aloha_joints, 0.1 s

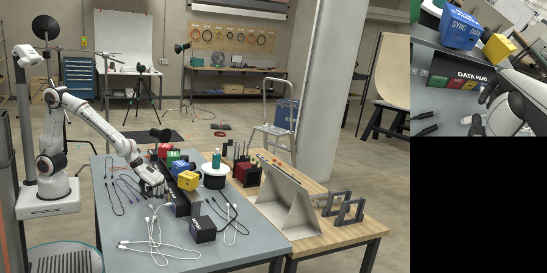R joints 38 4 120 5 23 -20, 520 -312 53, 0 1 -100, 85 -53 -1, 13, tips 24 42 155, 25 91 157, 9 62 105, -14 57 94, -31 55 84. Torso joints 372. Base. Camera 191 -1634 836, 38 87 -31, 92 -38 8
[0.660, 0.070, 2.096, 0.087, 0.401, -0.352, 0.10, 0.024, 0.042, 0.155, 0.025, 0.091, 0.157, 0.009, 0.062, 0.105, -0.014, 0.057, 0.094, -0.031, 0.055, 0.084, 0.372, 0.000, 0.000, 0.000]

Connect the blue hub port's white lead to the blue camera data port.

[0.707, 0.088, 2.081, 0.356, 0.434, -0.790, 0.10, 0.024, 0.042, 0.155, 0.024, 0.091, 0.157, 0.009, 0.062, 0.105, -0.014, 0.057, 0.093, -0.030, 0.055, 0.084, 0.372, 0.000, 0.000, 0.000]
